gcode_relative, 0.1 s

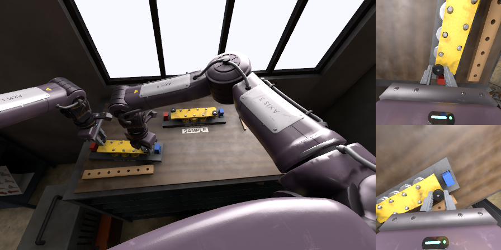R 486 42 80, 0 0 -100, -69 -73 0, 26. L 597 224 81, 0 0 -100, -96 27 0, 28. Base. Camera 128 -23 658, 58 -20 -79, -32 -95 0

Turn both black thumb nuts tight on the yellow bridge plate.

T1 G91 G1 X0.0 Y0.0 Z0.0 A0.0 B0.0 C-8.6 S0.0
T2 G91 G1 X0.0 Y0.1 Z0.0 A-0.3 B0.0 C-0.7 S0.2
